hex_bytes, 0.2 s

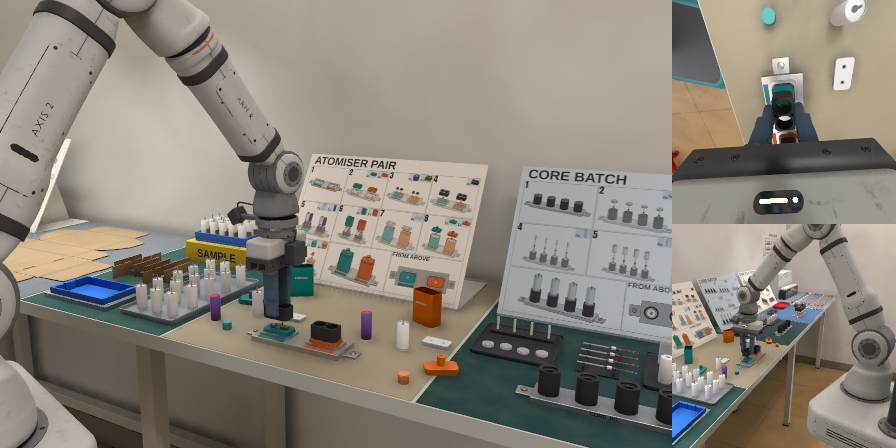R -94 348 950, 0 100 -1, 48 1 88, 25. Base. Camera 1208, 0 21 98, 100 0 0

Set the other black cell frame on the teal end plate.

7FB7FD86A7FF8007E4CC3800800800
